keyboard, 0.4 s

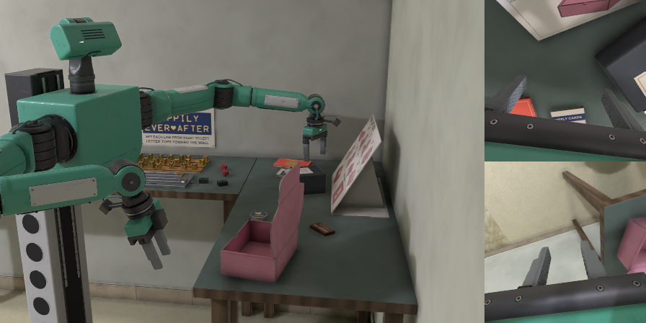R -192 567 1138, 29 95 10, 21 -17 96, 44. L 285 615 2125, 2 100 1, -63 2 -77, 110. Base. Camera 714, 0 29 96, 100 1 0

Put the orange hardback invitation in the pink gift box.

L> d10 f1 w24 k1 q6 j1
